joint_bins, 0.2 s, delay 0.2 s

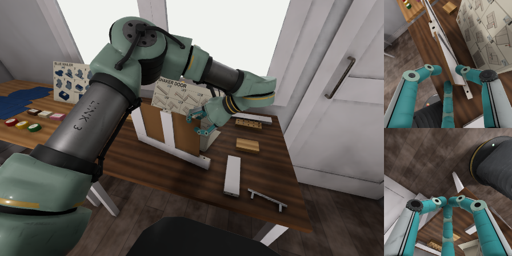R joints 129 73 -112 110 -118 125 71, 390 -421 220, 0 1 -100, -20 98 1, 4, tips 0 -12 144, 8 4 143, -8 4 143. L joints 119 2 -119 88 -135 139 10, 520 132 237, 17 72 -68, 98 -18 5, 30, tips 0 25 146, 19 -11 146, -20 -11 146. Torso joints 280. Base. Head 16 38. Camera 109 22 548, 75 22 -62, 28 -96 0

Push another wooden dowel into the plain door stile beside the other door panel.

125 129 128 125 127 126 130 30 128 127 129 129 129 129 127 128 129 145 118 132 112 142 135 112 57 128 128 128 128 128 128 128 128 128 128 128 128 128 128 128
